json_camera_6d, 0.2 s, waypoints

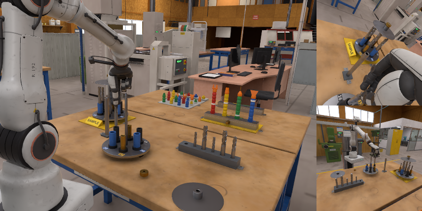R -195 -20 1156, -3 95 31, -19 -31 93, 3, tips 21 54 176, 34 76 178, 9 81 178, -15 60 80, -31 59 72. Base. Camera 539, 3 -96 -28
{"arm": {"position": [-0.195, -0.020, 1.156], "rotation": [-0.980, 0.030, -0.195, -0.195, -0.310, 0.931], "gripper": 0.003, "thumb": [0.021, 0.054, 0.176], "index": [0.034, 0.076, 0.178], "middle": [0.009, 0.081, 0.178], "ring": [-0.015, 0.060, 0.080], "little": [-0.031, 0.059, 0.072]}, "base": [0.000, 0.000, 0.000]}

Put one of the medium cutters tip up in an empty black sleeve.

{"arm": {"position": [-0.195, -0.018, 1.156], "rotation": [-0.980, 0.026, -0.197, -0.196, -0.307, 0.931], "gripper": 0.000, "thumb": [0.023, 0.070, 0.171], "index": [0.032, 0.067, 0.175], "middle": [0.008, 0.070, 0.173], "ring": [-0.015, 0.061, 0.079], "little": [-0.030, 0.059, 0.073]}, "base": [0.000, 0.000, 0.000]}
